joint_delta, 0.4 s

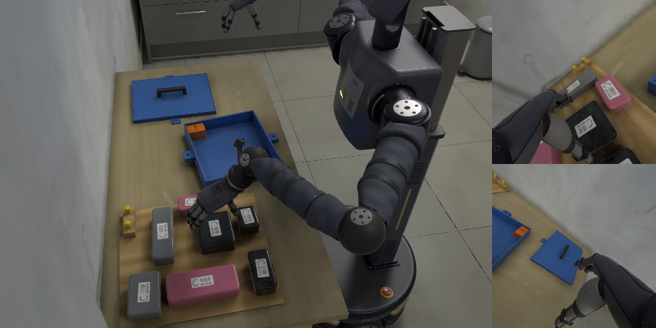R joints 64 122 -54 122 105 -57 6, 344 -491 263, 0 0 -100, 100 0 0, 96, tips 15 -12 123, 21 106 124, 4 106 125, -13 107 122, -28 104 102. L joints 81 55 -90 117 48 -70 70, 539 209 93, -1 0 -100, -100 -1 1, 96, tips 15 12 123, 21 -106 124, 4 -106 125, -13 -107 122, -28 -104 102. Torso joints 599. Base. Camera 595 1012 1040, -13 -72 -69, -98 17 0

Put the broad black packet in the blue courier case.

R499499501500498499502500t500500500 L488500496494485511504500 B500500500
